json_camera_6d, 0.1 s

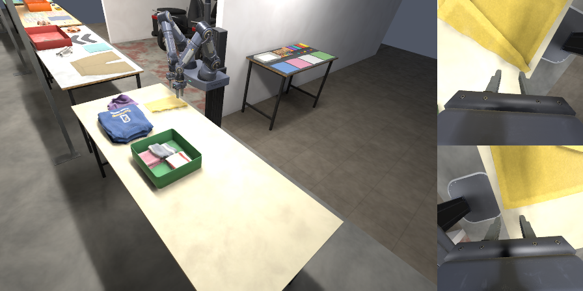R -386 -503 2039, -12 78 62, -86 23 -46, 41. L -305 -392 1880, -9 77 63, 57 -47 67, 38. Base. Camera 1045, 8 -76 -64
{"right": {"position": [-0.386, -0.503, 2.039], "rotation": [0.498, 0.585, -0.640, -0.859, 0.229, -0.459], "gripper": 0.041}, "left": {"position": [-0.305, -0.392, 1.880], "rotation": [-0.814, -0.423, 0.399, 0.574, -0.474, 0.668], "gripper": 0.038}, "base": [0.000, 0.000, 0.000]}

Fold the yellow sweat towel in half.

{"right": {"position": [-0.391, -0.508, 2.033], "rotation": [0.400, 0.611, -0.683, -0.912, 0.188, -0.366], "gripper": 0.042}, "left": {"position": [-0.338, -0.387, 1.866], "rotation": [-0.892, -0.344, 0.292, 0.442, -0.541, 0.715], "gripper": 0.038}, "base": [0.000, 0.000, 0.000]}
